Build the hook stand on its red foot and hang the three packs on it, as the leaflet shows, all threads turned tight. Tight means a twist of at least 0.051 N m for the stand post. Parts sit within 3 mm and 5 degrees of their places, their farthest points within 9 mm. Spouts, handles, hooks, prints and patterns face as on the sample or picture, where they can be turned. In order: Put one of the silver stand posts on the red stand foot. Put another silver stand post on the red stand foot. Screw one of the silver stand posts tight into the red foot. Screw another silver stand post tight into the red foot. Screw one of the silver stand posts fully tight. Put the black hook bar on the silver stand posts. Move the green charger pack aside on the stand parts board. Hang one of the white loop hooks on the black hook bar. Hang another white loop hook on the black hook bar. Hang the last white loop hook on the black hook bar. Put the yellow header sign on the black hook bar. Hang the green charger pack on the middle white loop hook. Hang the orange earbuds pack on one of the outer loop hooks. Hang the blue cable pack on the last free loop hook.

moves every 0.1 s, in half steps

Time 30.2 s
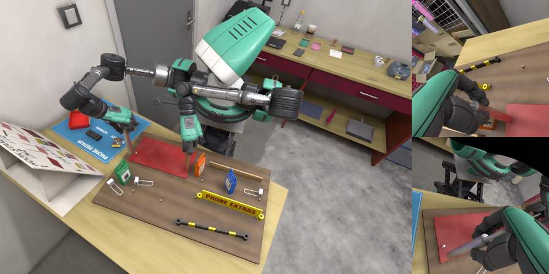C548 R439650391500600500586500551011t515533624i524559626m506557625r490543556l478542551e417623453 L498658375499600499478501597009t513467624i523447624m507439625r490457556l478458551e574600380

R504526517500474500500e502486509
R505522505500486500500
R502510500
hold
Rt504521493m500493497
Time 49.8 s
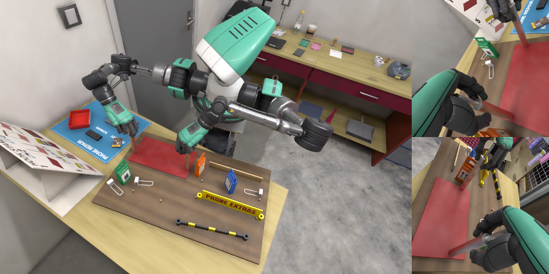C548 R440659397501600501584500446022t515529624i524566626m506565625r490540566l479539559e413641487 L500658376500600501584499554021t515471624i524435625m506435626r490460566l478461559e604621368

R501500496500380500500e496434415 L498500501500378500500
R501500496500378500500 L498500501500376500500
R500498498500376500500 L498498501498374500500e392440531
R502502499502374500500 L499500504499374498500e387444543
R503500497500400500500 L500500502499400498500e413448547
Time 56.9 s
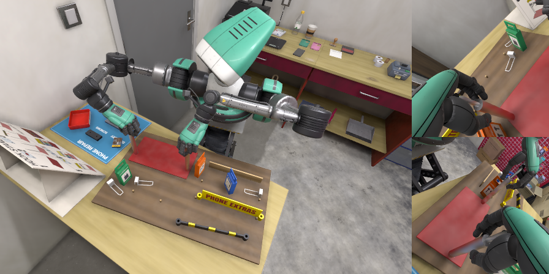C548 R441659397500600501599500488022t514529624i524565626m506565626r490540566l479539559e412634477 L500658376499600502552499585022t514472625i524435626m506435625r490459566l479461559e598610372

R502498499500376500500 L500498502498374500500
R505502497500376500500e516456401 L501502504498374500500e386458536
R503500497500406500500 L499500504498404500500
R500498498502454500500 L499498504499452498500
R501500502502488500500
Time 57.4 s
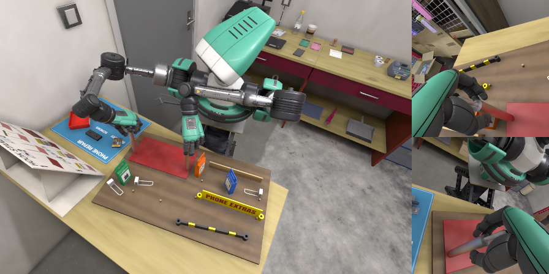C548 R441659396500600502580499560022t514529624i524565626m506565626r490540566l479539559e415625458 L500658375498600499478500598022t514472625i524435626m506435625r490459566l479461559e576600379

hold
hold
hold
R498500500
R498500500
R498500500
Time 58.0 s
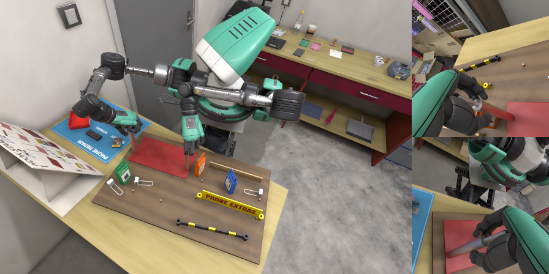C548 R441659397500600502580499560022t514529624i524565626m506565626r490540566l479539559e415625458 L500658376499600500478500598022t514472625i524435626m506435625r490459566l479461559e575600379

hold
hold
R500500500500504500500i500498499m500499499 L500500500500506500500t501498500i500502500m500501500
R500500500500534500500t501505500i500493499m500494499 L500500498500534500500t501493500i500506500m500505500
R500500502500566500500i500494500m500495500 L502500499502566500500i500506500m500505500
R499498504498584500500i500501500m500496500e487522569 L502498499502584500500t500496500i500506500m500505500e578522476
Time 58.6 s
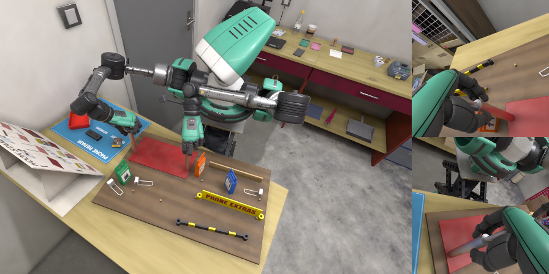C548 R441659397500600502592499540015t515532624i524561626m507562625r490540566l479539559e414627462 L500658376499600500502500600015t515469625i524439626m506439626r490459566l479461559e581602377

R500498502498588501500t500500499i499499500m500499500 L502498499500588500500t500499499i500505500
R498500501500588500500t501507498i499496499m500496498r500500499 L500498498500588500500t500491497i499504498m500503498
R498498501500588500500t501513496i499492498m499493497r500500497l500500497 L500500498502588500500t500483495i498506497m500505497r500500497l500500498e573546479
R498498501498588500500t502516495i499491497m499491496l501500497 L502498499502588500500t501479493i498508496m500507496
R500498502498588500500i498491497r500500497 L502498499500588502500r500500497l501500497
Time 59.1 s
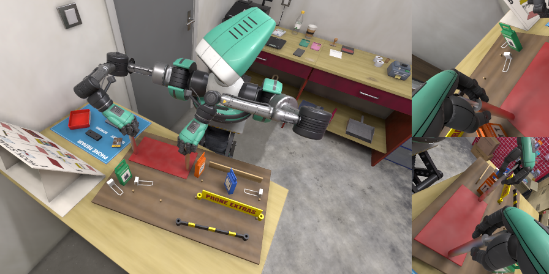C548 R441659397501600501593500464012t515534624i524561626m506561625r490540564l479539557e412636480 L500658376500600502572499570012t516467625i524440626m506440625r490459564l479461558e600612371

R500498502498588500500i498490497m500491496r500500497l501501498 L501498496500588502500i498510497r500500497
R500496502498588500500l501501498 L501496496502588500500t501482494m499508497l501499498e528552486
R500496502498588500500t501514495r500500497l500500498 L501496496502588500500r500500497l500500498
R500496502500588500500l500500498e511530531 L499496498502588500500
R500496502500588500500r500501497l500500498 L500496498501588502500r500500497l500500498
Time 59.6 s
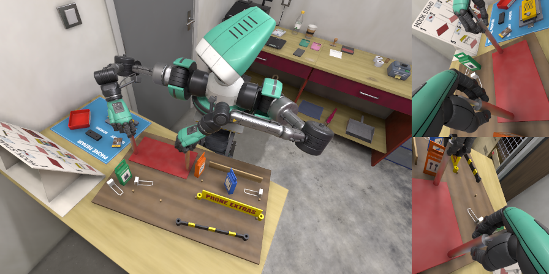C548 R441659397502600500540499408012t515534624i524561626m506561625r490540560l479540554e415646493 L500658376501600501600499499012t516466625i524440626m506440625r490460560l479461554e605626367

R500496502500586502500 L500496498501588502500e463540485
R501496502500586502500r500501498l500501498 L500496498502588500500
R502494500500588500500 L500496500502588500500t500483494i498511496r500499498l500499498
R502496500498588500500 L500496500502590500500
R502494500500588500500r500501499l500501499 L500496500502590500500e420510497
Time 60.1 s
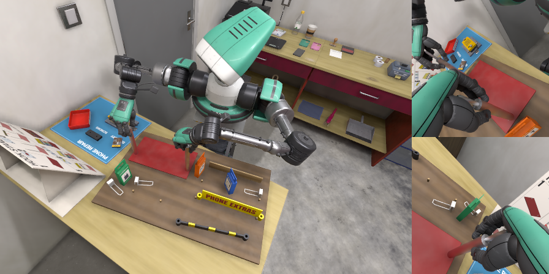C548 R441659397501600499472500404012t515534624i524560626m506561625r490541557l478541551e414644492 L500658376501600500576500435011t516466625i524440626m506440625r490459557l479460552e592635364

R502494500500588500500 L500496502500588500500t498483494r499499499l500499499
R502494500500582500500t505515496i498492497r500501499e493442435 L501496502500582500500
R501498502500490500500t508515496r499501499 L501498502500490500500t493484494i497513495m501506497r500498499
hold
Rt510516495i498494498 Lt490485494m501504497
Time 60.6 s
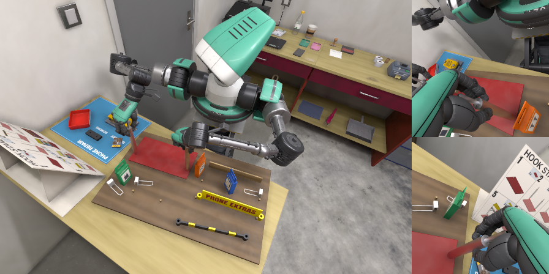C548 R441659397501600499439500421011t511533624i524558625m506560625r490542556l478542551e413639487 L500658375501600501547500412010t521465624i524439626m505441625r490457556l478459551e584636364

hold
Ri498491496r500501500
R501498502500502500500 L501498502500502500500
R501498502500520500500 L501496502500520500500t491484494i498512496
R504496501500540500500 L501496502500540500500e464494504
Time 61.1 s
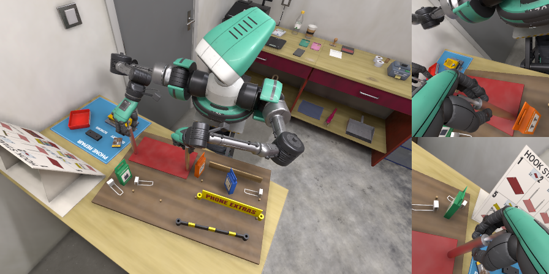C548 R441659397501600499437499422011t513534624i524560625m506561625r490543556l478542551e413639486 L500658375501600500545500411011t519466624i524439626m506441625r490457556l478459551e583636364

R504496501500534500500 L501496502500536500500
R502496500500516500500t510515495
hold
hold
hold
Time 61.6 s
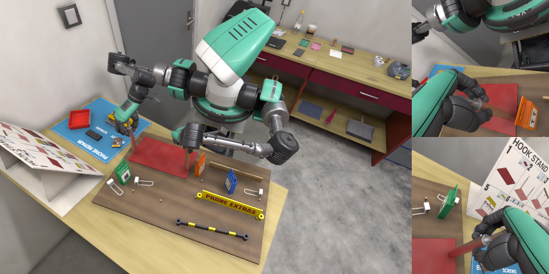C548 R441659397500600499426500433011t512534624i525559625m506561625r490543556l478542551e413636482 L500658375501600500531500405010t520466624i524440625m506440625r490457556l478459551e579636364

Rt512515495m499490496
hold
L502494500
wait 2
Rt510512496i498493498m500492497 Lt494488496i499508497m500506498
Rt504505499i499497499m500497499 Lt497495498i499503499m500502499
Rt500499500i500501500m500501500 Lt500501500i500499500m500499500
Rt500499500 Lt500501500
Rt500498500i500502500m500501500 Lt500502500i500499500m500498500
Rt500498500i500502500m500502500 Lt499502500i500498500m500498500
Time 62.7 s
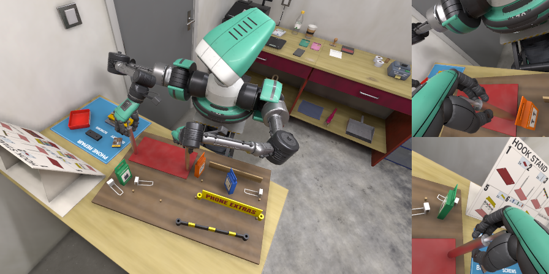C548 R441659397500600499426499433016t512532624i525561625m506563626r490543556l478542551e413636481 L500658375501600500531500405015t520468625i525438626m506438625r490457556l478459551e579635364

Rt500497500i500503500m500504500 Lt499505500i500495500m500495500r500501501l500500501
Lt497504500i499496500r500502504l500501503
Rt501498500i500502500m500501500r500499502l500499501 Lt497503500l501503504
Rt502498500i499502500r500498503l500498504 Lt497501500m501500500r500501506l501502505
Rr500498507l501497504 Lt498501500
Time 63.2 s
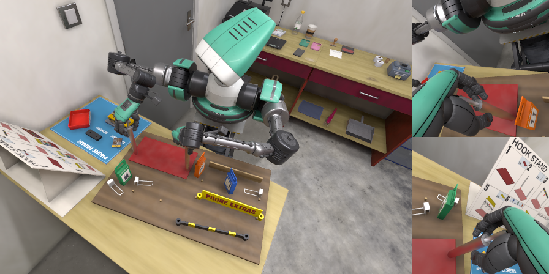C548 R441659397500600499426499433022t513528624i525565625m506566626r490542558l478541552e413636481 L500657375501600500531500405024t517472624i524434626m506433625r490459560l479461555e579635364

Rt502499500r500500504l501499505 Lr500500504
Rr500500503 Lt499500500l500500502
Rr500500502l501500502 Lt499500500r500500502
Rr500500502l500500502 Ll500500502
Rr500500502 Lr500501501
Rl500500502 Lr500501501
Rr500499501 L500500500
Rr500499501 L500502500
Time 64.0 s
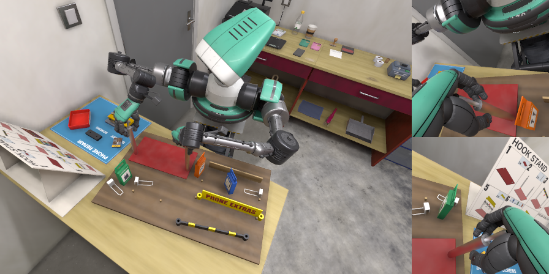C548 R441659397500600499426499433023t515528624i524566625m506566626r490541565l478539559e413636481 L500658375501600500531500405024t515473624i524434626m507434625r491460566l478461559e579635364

hold
hold
hold
R500478500t500497500i500503500m500504499 L500478500t500503500i500497500m500497500
R500458500 L500458500
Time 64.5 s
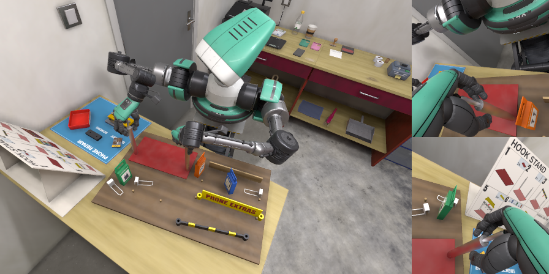C548 R441658397500600499426500433025t515527624i524566625m506567625r490540566l478539559e413635481 L500657375501600500531500405025t515473624i524433626m507433625r491460566l478461559e579635364

R500446498i500503500m500503500 L500446500
R500446498 L500446500
R499444498502500499500 L500444498e487464509
R499444498502500500500 L501444496500498500500t500497500i500503500m500503500
R498442500500494502500 L504444493500492502500t500494499i500503499m500502499
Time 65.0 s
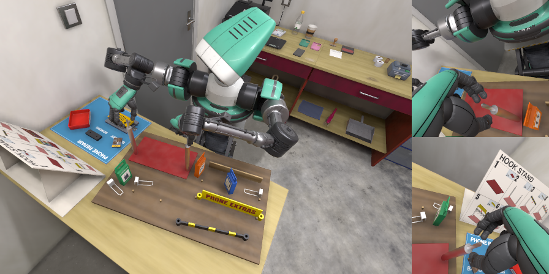C548 R441642396500600500426500433030t514525624i524569625m506570625r490540566l478539559e413629477 L500641374501600500532500405027t515474624i524433626m507432625r491460566l478461559e576627366

R495440503495484505500 L506450483500482502500t500498500i500502500m500502500
R483440510489468510500 L516466459500466502500
R473444520487454511500 L525488438499452504500
R466446529483448512500 L527506430499444504500
R464446530481446512500 L525514432499442504500e569506494
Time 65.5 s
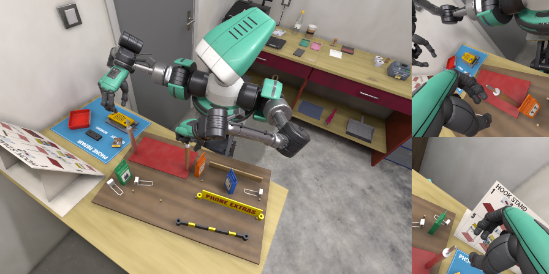C548 R435628400494599487454486412030t514525624i524569625m506570625r490540566l478539559e413633484 L505636361498600500564501423024t515473624i524434626m507433625r491460566l478461559e585626366

R461448534479446509500 L522518433497442503500e566506498
R459454535478446507500 L521518431495440505500e567504502
R457468535480450505500 L519524430497440505500
R455482532483456504500 L519528430497440505500
R465502526487466501500 L518538432495440503500
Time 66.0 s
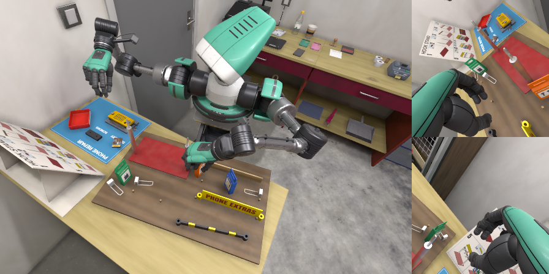C548 R425619408499595469496469405030t514525624i524569625m506570625r490540566l478539559e416645496 L510643344496600495594503467024t515473624i524434626m507433625r491460566l478461559e601628366

R475514517492478500500 L517538438495440503500
R487512509496490501500 L515536448495440503500
L513536454494440501500e540494512
L511534462494440501500
L510534465494440501500
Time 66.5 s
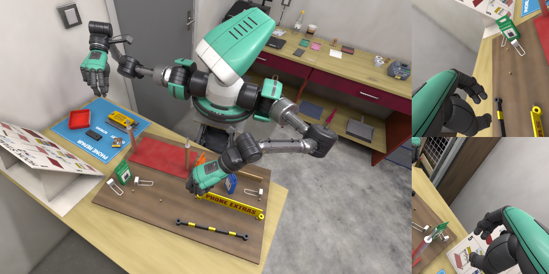C548 R423621409501594466503466406030t514525624i524569625m506570625r490540566l478539559e417650499 L514653331499599489598504520024t515473624i524434626m507434625r491460566l478461559e611628368

L510532467494440501500
R500500500 L510534467494440501500
L512536468494440501500
L514540468494440499500
L516542469495440497500
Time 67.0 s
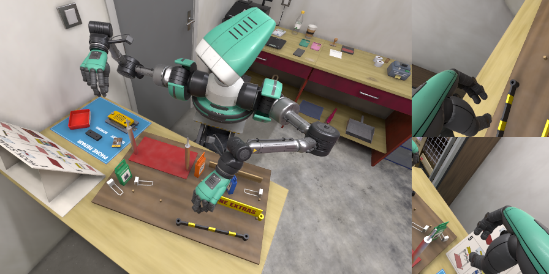C548 R423621409501594466502466406030t514525624i524569625m506570625r490540566l478539559e417650499 L517663322506599485574505567024t515473624i524434626m507434625r491460566l478461559e613627369

L520544468495440497500e481494495
L524550469494440499500e475494494
L526554469494440499500
L525560473497444497500
L522562477497452497500
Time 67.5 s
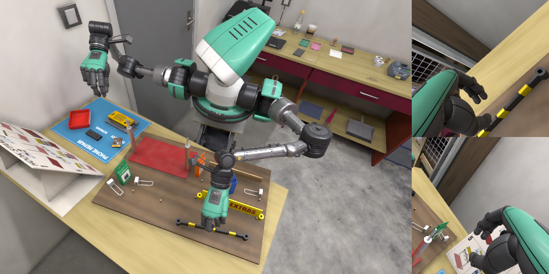C548 R423621409501594466502466406030t514525624i524569625m506570625r490540566l478539559e417650499 L524677315515598488532507594024t515473624i524434626m507434625r491460566l478461559e607627367

L514552485499466498500
L506538491499478498500
L503518497499488498500
hold
hold
hold
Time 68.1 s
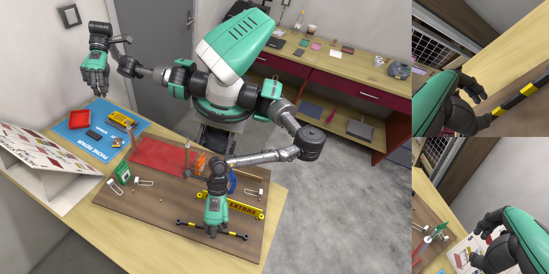C548 R423621409501594466502466406030t514525624i524569625m506570625r490540566l478539559e417650499 L525683313518598489518508598024t515473624i524434626m507434625r491460566l478461559e602630366

L497514503500502502500
L497528503500504502500
L500540502e500510498
L500538500
L500534502
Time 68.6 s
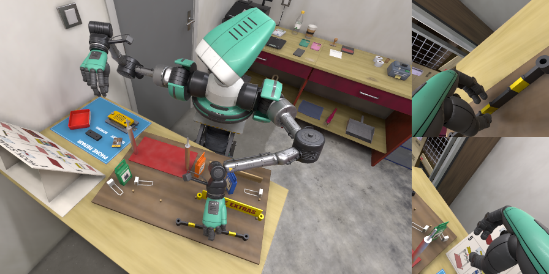C548 R423621409501594466502466406030t514525624i524569625m506570625r490540566l478539559e417650499 L525691313517598489520508598024t515473624i524434626m507434625r491460566l478461559e603632365

L500526502
L500514500
hold
hold
Lt500497500i500504500m500503500
Lt500495500i500506500m500505500
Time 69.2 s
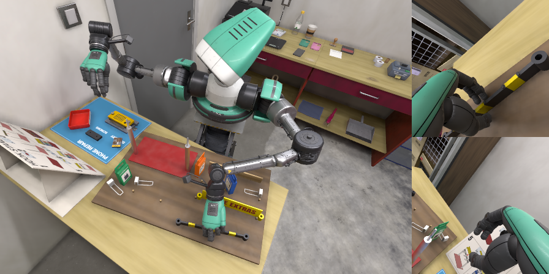C548 R423621409501594466502466406030t514525624i524569625m506570625r490540566l478539559e417650499 L525694314517598488520508598021t515471624i524436626m507435625r491460566l478461559e602634365

Li500507500m500505500
Lt500496500i500507500m500505500
Lt500496500i500507499m500505500
Lt500496500i500507499m500505500
Lt500495500i500506500m500505500
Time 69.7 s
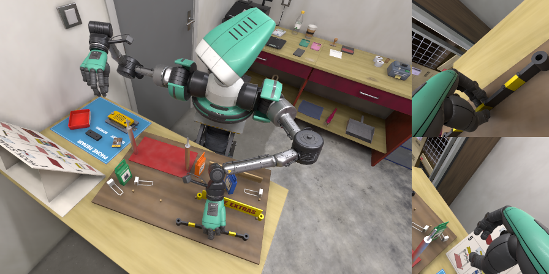C548 R423621409501594466502466406030t514525624i524569625m506570625r490540566l478539559e417650499 L525694314517598488520508598006t515465625i524446626m507443625r491460566l478461559e602634365

Lt500495500i500499500m500505500
Lt500500499i500499500m500505500
Lt500495498i499505498m499501499
Lt501490496i499508498m499503497r500499498l500500499
Lt501484495i498509497m499505496r500500497l501500497
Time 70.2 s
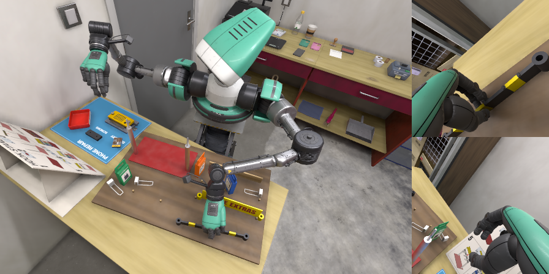C548 R423621409501594466502466406030t514525624i524569625m506570625r490540566l478539559e417650499 L525694314517598489520508598002t515464624i524447626m506446625r490459565l478461558e602634365

hold
Lr500500497l501499497
Li498508497r499500497
Ll500500498
Lr500500497l500500498
L500496502
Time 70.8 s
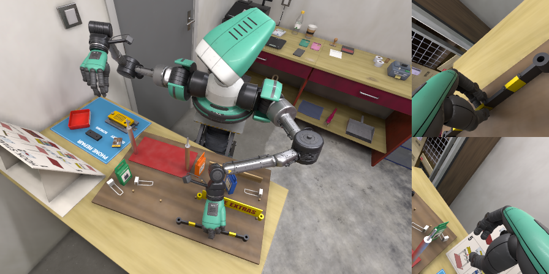C548 R423621409501594466502466406030t514525624i524569625m506570625r490540566l478539559e417650499 L525694314517598489520508598001t515463624i524447626m506446624r490460560l479460554e602634365

L497476505m500505498r500499497l500499498
L490452514500502500500
L475434537
L456426561500504500500t502486495r500499499l500499499e472462504
L440426578500504500500e460456505
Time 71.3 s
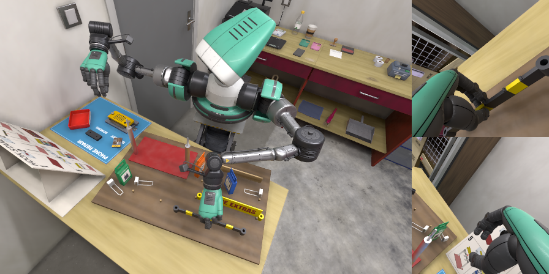C548 R423621409501594466502466406030t514525624i524569625m506570625r490540566l478539559e417650499 L520682320517598488521508597001t515463624i524448626m506446625r490459557l478459552e600629365

L434428587500506500500
L432434593m499506497r499499499
L434434593502504499500
L435434591502504499500e431464514
L435432591e433458521
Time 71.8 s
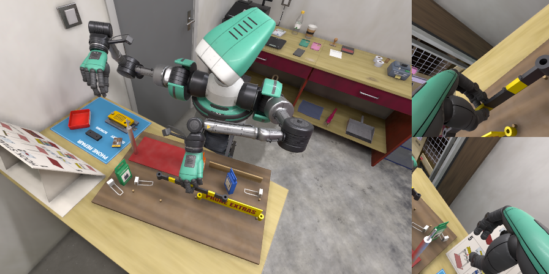C548 R423621409501594466502466406030t514525624i524569625m506570625r490540566l478539559e417650499 L503665343517598488525508596001t515463624i524448626m506446625r489458556l478458551e585620367

L440430595500502500500e432456527
L444428594500502500500e437456532
L447424592500504500500e441436548
L447428592e443422564
L441426591500504500500t503486495i497509496r500499499e440432570
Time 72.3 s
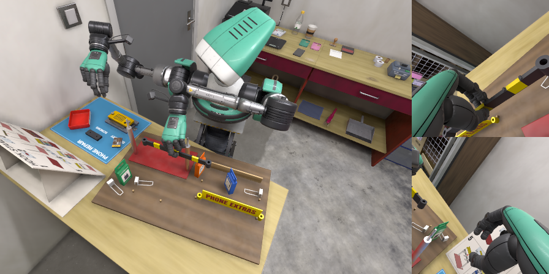C548 R423621409501594466502466406030t514525624i524569625m506570625r490540566l478539559e417650499 L487646366517598487527508596001t515463624i524448626m506446625r489458556l478458551e569605378

L434432587502506500500e439442576
L432444578502506500500e439458574
L437458567500506500500e445464575
L453484548e461482552
L473504526e477496525
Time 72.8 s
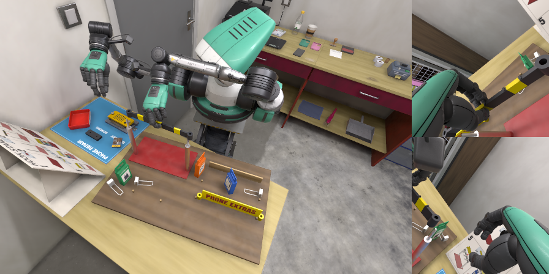C548 R422621409501594466502466406030t514525624i524569625m506570625r490540566l478539559e417650499 L472634384517598487532508595001t515463624i523448625m506446625r490457556l478458551e554594397

L489510510e493504504
Le500502500
hold
hold
hold
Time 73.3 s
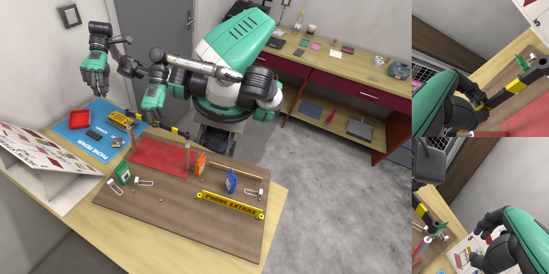C548 R423621409501594466502466406030t514525624i524569625m506570625r490540566l478539559e417650499 L470635386516598487532508594001t515463624i523448625m506446625r490457556l478458551e553594397

L500498500500498500500
L500500498500496502500
L499500498498496501500
L499500496498496500500
L499498498498494500500
